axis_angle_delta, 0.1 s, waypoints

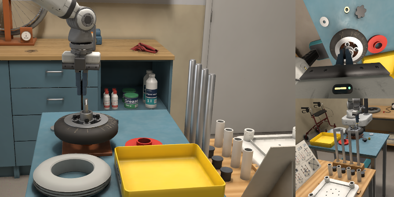R 535 271 175, 0 0 -100, 99 -15 0, 5. Base. Camera 511 -932 534, 18 94 -30, 98 -18 4

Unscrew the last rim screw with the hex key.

position: 0.9 0.0 -0.3; rotation: 0.00 0.00 -1.00 18.0; gripper: 0.0
base: 0.0 0.0 0.0
